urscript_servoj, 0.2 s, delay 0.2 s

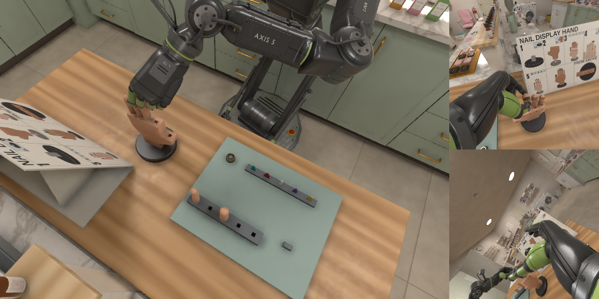R joints 22 35 20 108 -90 51 -121, 522 -300 341, 32 93 17, 94 -33 5, 96, tips 15 -12 123, 21 106 124, 4 106 125, -13 107 122, -28 104 102. L joints 81 27 -63 78 54 -71 75, 665 83 216, 14 -47 -87, -95 -30 1, 6, tips 15 -32 124, 16 -61 125, 6 -45 63, -10 -43 56, -22 -42 51. Torso joints 438. Base. Camera 806 459 643, -36 -33 -87, -69 72 1
servoj([0.3776, 0.6065, 0.3441, 1.8871, -1.5791, 0.8891, -2.1106]) # right
rq_move(0) # right
set_thumb([0.015, -0.012, 0.123]) # right
set_index([0.021, 0.106, 0.124]) # right
set_middle([0.004, 0.106, 0.125]) # right
set_ring([-0.013, 0.107, 0.122]) # right
set_little([-0.028, 0.104, 0.102]) # right
servoj([1.4189, 0.4648, -1.0984, 1.3649, 0.9342, -1.2396, 1.3011]) # left
rq_move(240) # left
set_thumb([0.015, -0.032, 0.124]) # left
set_index([0.016, -0.061, 0.125]) # left
set_middle([0.006, -0.045, 0.063]) # left
set_ring([-0.010, -0.043, 0.056]) # left
set_little([-0.022, -0.042, 0.051]) # left
set_torso([0.438])
set_base([0.000, 0.000, 0.0000])

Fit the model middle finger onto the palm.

servoj([1.3980, 0.4676, -1.1021, 1.3710, 0.9194, -1.2242, 1.3069]) # left
rq_move(255) # left
set_thumb([0.016, -0.043, 0.120]) # left
set_index([0.018, -0.051, 0.122]) # left
set_ring([-0.010, -0.044, 0.055]) # left
set_base([0.000, 0.000, -0.0001])
